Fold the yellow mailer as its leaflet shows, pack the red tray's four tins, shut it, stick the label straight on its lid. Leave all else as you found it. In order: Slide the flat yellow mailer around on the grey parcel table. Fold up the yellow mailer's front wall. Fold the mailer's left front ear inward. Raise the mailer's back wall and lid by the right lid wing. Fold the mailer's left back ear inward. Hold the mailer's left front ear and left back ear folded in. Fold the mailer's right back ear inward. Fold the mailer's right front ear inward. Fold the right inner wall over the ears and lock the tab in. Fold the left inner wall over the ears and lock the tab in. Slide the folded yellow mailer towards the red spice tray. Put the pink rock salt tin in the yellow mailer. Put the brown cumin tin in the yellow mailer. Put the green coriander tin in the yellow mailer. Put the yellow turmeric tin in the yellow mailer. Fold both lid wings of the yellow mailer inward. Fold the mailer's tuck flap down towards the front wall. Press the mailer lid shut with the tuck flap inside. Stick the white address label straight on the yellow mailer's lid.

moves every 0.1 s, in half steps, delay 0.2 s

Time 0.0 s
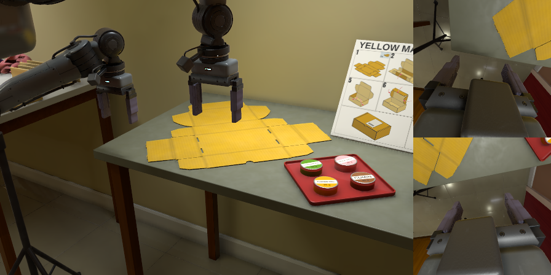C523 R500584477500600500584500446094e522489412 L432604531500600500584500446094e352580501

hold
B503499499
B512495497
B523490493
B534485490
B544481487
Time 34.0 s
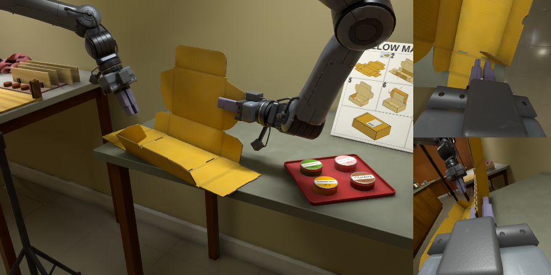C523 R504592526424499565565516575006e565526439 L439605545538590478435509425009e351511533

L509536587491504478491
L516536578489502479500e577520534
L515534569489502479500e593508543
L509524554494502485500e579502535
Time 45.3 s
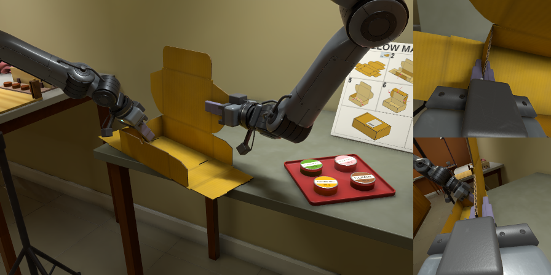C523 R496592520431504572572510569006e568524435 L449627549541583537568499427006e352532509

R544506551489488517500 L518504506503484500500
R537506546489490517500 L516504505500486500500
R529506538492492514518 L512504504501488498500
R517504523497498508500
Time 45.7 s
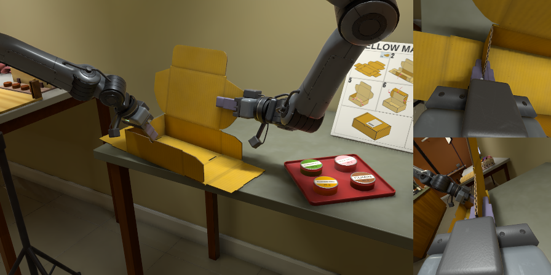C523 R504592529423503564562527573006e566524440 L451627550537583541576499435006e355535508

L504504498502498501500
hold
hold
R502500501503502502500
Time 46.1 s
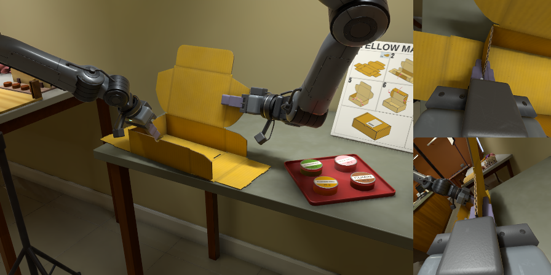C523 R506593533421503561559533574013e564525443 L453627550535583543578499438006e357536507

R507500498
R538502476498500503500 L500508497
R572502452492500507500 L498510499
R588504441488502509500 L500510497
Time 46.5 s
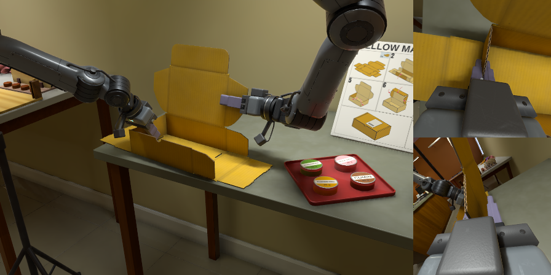C523 R508593532421501562559533574024e563526443 L453627550534583544579500438006e358537507

R579508447485504509496e520488460
R551516463478506509500
R523522483471510508493
R506524492467512510500
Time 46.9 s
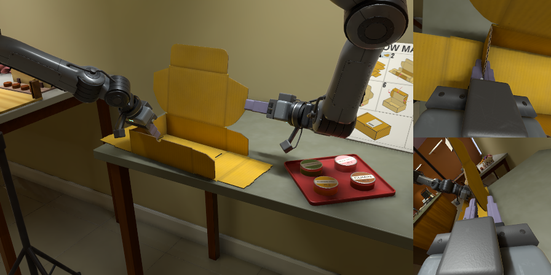C523 R525595521423503563558544569024e568524434 L453627551534583544579500438006e358536507

R506524492467512510490
R506526492468510508500
R508526493467510507500
R505524494466512509500
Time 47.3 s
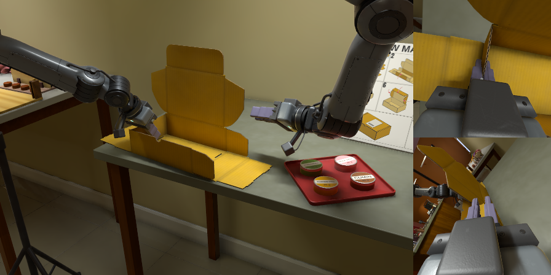C523 R527600519428513568559563551014e571521430 L453627551535583544579500438006e358536507

R505524494467512510495
R506526492468512508500
R505526494467510507500
R506526492466510509500e508488506
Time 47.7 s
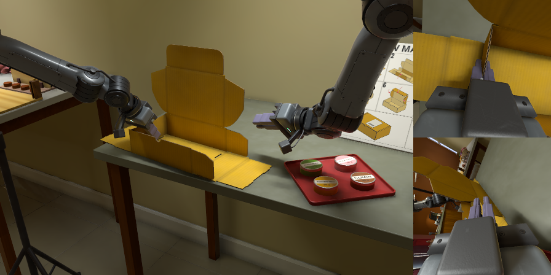C523 R528605518432526569557577527008e573519428 L453627551535583544579500438006e358536507

R508524493467512510500e507488508
R506526492468512508500
R505526494468512508492
R506524495467512507500
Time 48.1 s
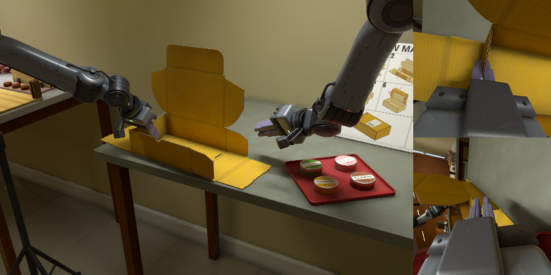C523 R529611516436539567553585502008e575517428 L453627551535583544579500438006e358536507

R508522493470510507500
R504514495481506505500
hold
hold
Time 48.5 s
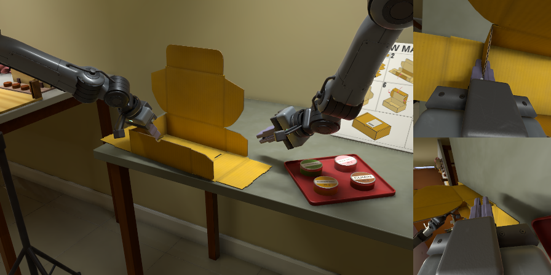C523 R530616515439550562547585478000e576515429 L453627551535583544578500438006e358536507

R501500498
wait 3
R476516515490504503500 L498510499499500502500
R451532525482506504500
R437528507483508502500
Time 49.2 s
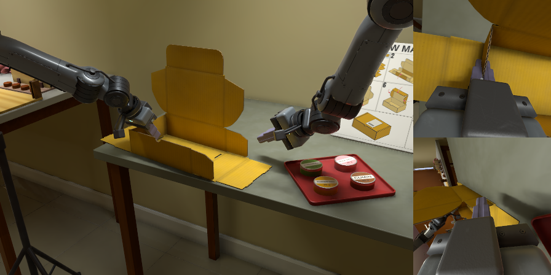C523 R530617515439551561547585476000e575515430 L453627551535582544579499438006e358536507

R444516477488508496500e499504494
R444506462493510487500e506498482
R440498467495512481500e505498481
R441496478492512474500 L498510496
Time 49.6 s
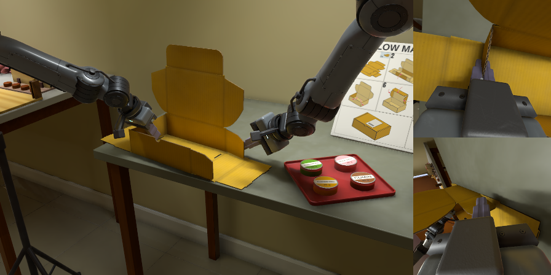C523 R517622515443558559546581464000e572519433 L453627551536582544578499438006e358536507

R452494491489510469500
R459494501487510467500
R461496511488510466500
R465496516491510466500
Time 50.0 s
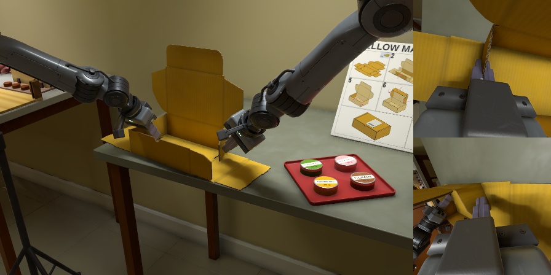C523 R507621512459570559556570455000e573519431 L453627551536582544578499437006e357536507

R470494520491510466500e468520548
R472496526494510468500e461522554
R472498536500510470500e453526552
R477500553508510476500e450524552
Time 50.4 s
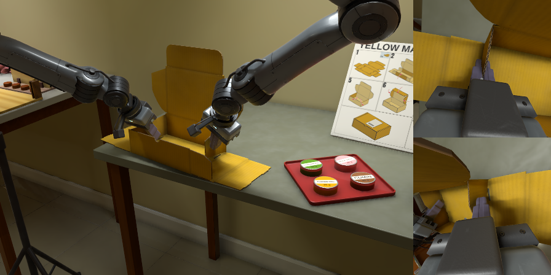C523 R498620515487583555569547445000e567523439 L453627551536582544578499438006e357536507

R487500563513510483500
R497500546510506490500
R497494510
R487468475497498500500
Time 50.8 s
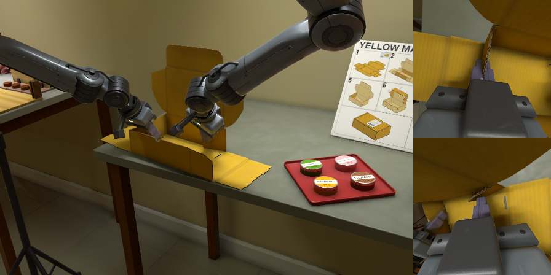C523 R494620525503580559572540442000e557528450 L453627551536582544578499438006e357536507

R472440448493496502500e529486479
R470438431491496505500e531486473
R475452418489496504500e528490466
R484474402488496503500e526492462
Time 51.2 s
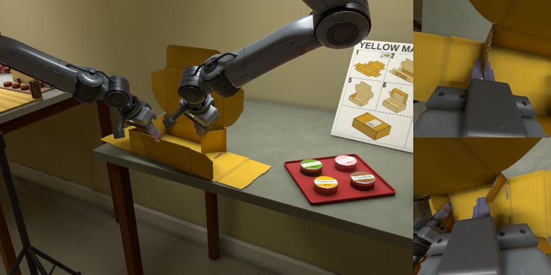C523 R489610520502581558572539443000e559527449 L453627551536582544579499438006e357536507

R492492396488496503500e526488467
R496498394489496504500
R496502396490496503500
R498522408490496503500e510492493
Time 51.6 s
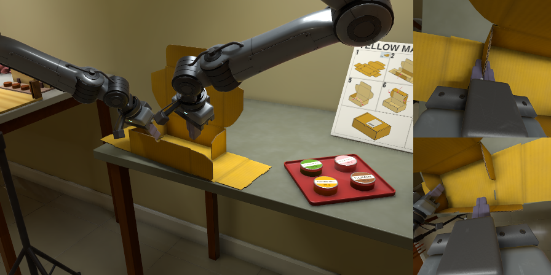C523 R486605498498586550573536442000e565524442 L453627550536582544578499438006e357536507

R501544430492496504500e501500498
R508568466e490512497
R517580501e484520495
R534556528496500502500e501504488
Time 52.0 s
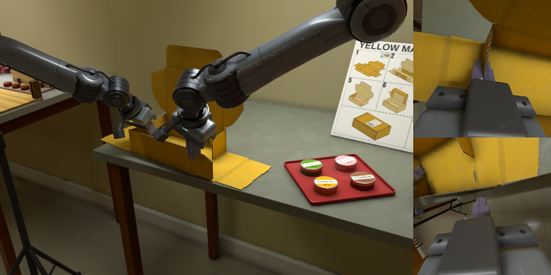C523 R486612481495589545574534442000e568522439 L453627550536582544579499438006e357536507

R546520545495498504500e520484487
R542502560494496505500e516480499
R522498570491496505500e502490517
R497498573490498507500e486502535
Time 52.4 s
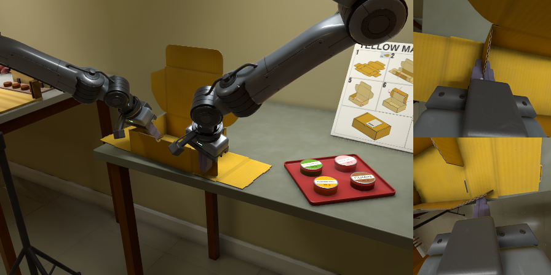C523 R493622488493590543574534442000e568523437 L453627551535582545579500439006e357537507

R475498569488496509500e475510546
R456500557483492512500e464512553
R443500542478490519500e459512557
R431498520477490520500
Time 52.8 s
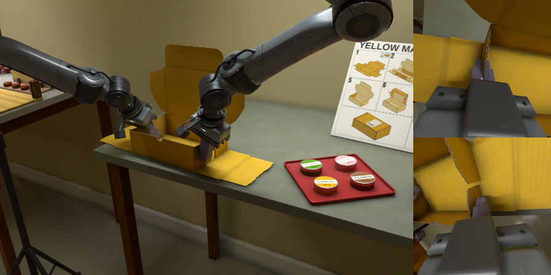C523 R492622501487592536574533441000e566523444 L453627551534582545579500439006e358537507

R430498499477490517500
R453500492484494511500
R487494497498498503500
R514470508512504497500
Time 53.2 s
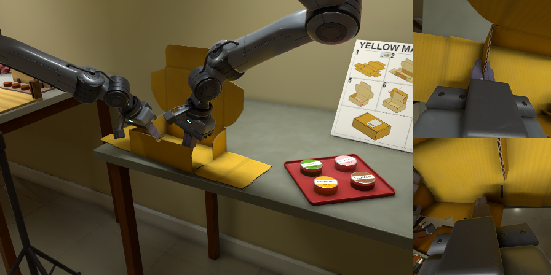C523 R477622506471594517574533441000e557526454 L453627551535582544578500438006e358536507

R529444518523510493500
R534432521530512490500e545474471
R531436522529510492500e541474476
R520460513516506495500
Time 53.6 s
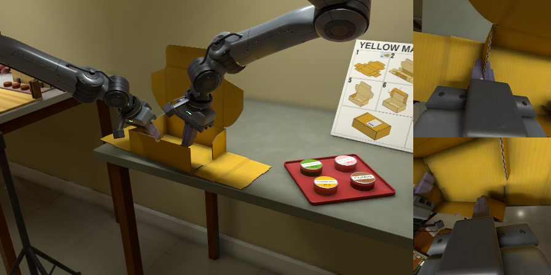C523 R481613509475592529572537442000e560524452 L453627551536583544578499438006e358536507

hold
hold
hold
hold
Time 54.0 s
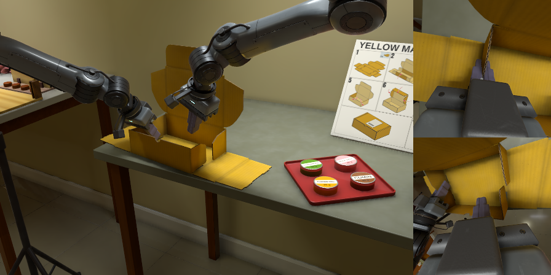C523 R484606511480590539571541443000e565521448 L453627550535582544578499438006e357537507

hold
hold
R501502498
hold
hold
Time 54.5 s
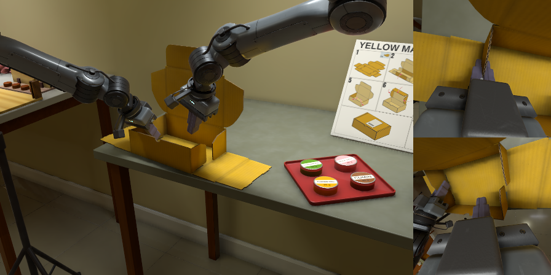C523 R484606511480590539571541443000e565521448 L453627550536583544578499438006e357537507

hold
R540512480509504502500
R579522460517508501500e551476418
R597528446519508502500e549472409
R594526453520508503500e540474412
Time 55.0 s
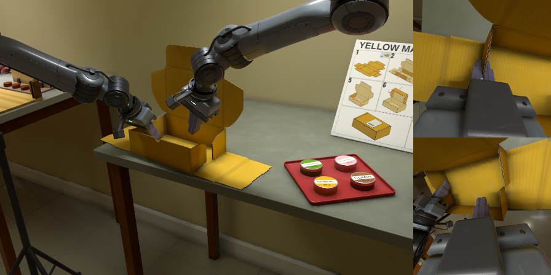C523 R487607510479588542570543443000e568520445 L453627551536582544578499438006e358537507

R594526453520510503500e529480416
R594526453519510502500e518482423 L500508497
R594528453520508500500e512484431 L498502499495500496500
R594528453522508501500e508486440 L498494499492500491500
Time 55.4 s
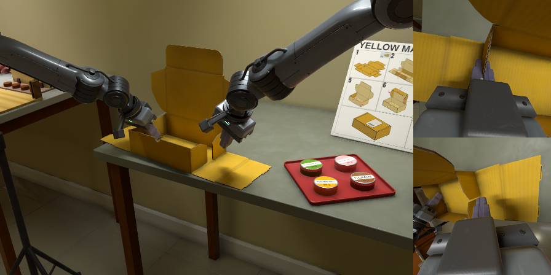C523 R508613499481581555566552446000e577515426 L453627550536582544578499438006e357536507

R591526454520510503500e503490450 L497486500490500490500
R583524458518510503500 L498480503490500490500
R551514476510506500500 L499480504491500488500
R512506497 L498482503493500490500
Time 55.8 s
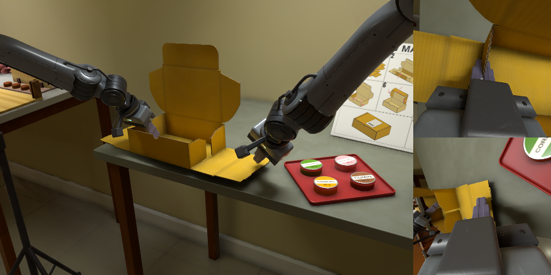C523 R529619489484572568561561450000e579511412 L452626550539583540578493438006e355535507

R479504521502500501500 L497488500495500494500
R458508536502498504510 L499496502
R451506538502498507508
R456500534502498507522
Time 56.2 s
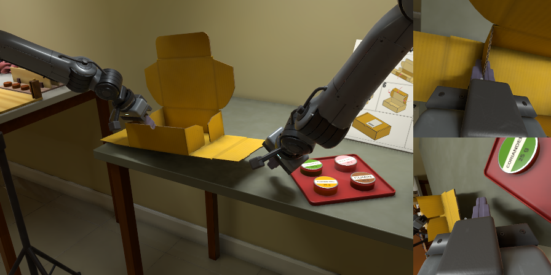C523 R533621487485568572560564452000e578512410 L452622551545582536578484439006e352532508

R469492524504498508500e495508519
R481484515504498508538 L500502500500500500500
R486480512503498510500 L501508498502500504500
R485480513504498511534 L502514497507500508500
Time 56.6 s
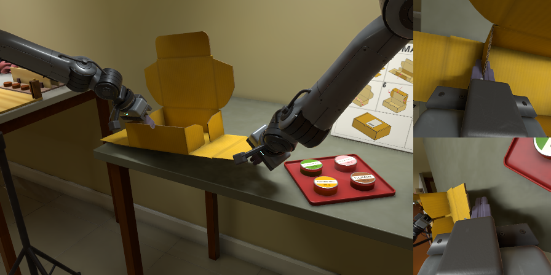C523 R525622494481566573558567454000e575517415 L452622551545582536578484439006e352532508

R483480515506496512500 L502518497510500510500
R479482517506494515513 L502518497509500512500
R473480522508494516500 L501518498510500513500
R465482529506494515500 L502518501510500513500
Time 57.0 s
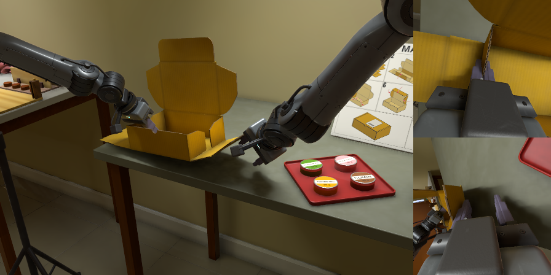C523 R521617497474561575552574457052e576516415 L452625550541582539578490438006e354534507

R456488534504496511500
R452496539e484522533
R450504539e481524538
R452508539498500499500e478526536
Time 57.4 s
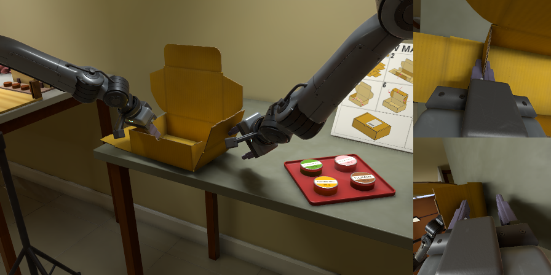C523 R513613503465555576546581463060e575518418 L453627550536583543578498438006e357536506

R456508534498502496500e477524533 L498508499
R458504531496504492500
R460504530492504484500
R458506526488504476497
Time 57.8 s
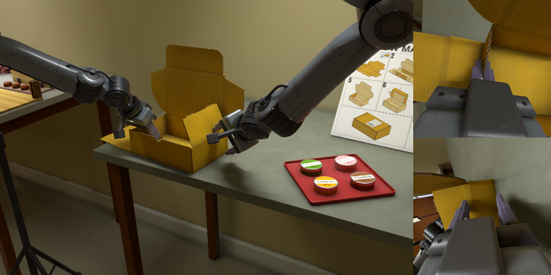C523 R504614512466555576546580463060e570523426 L453627551535583544579500438006e357537506

R472508516486506469500
R492510504484508465500
R497510500482508464500e479512534
R498516496481506463500e475514539
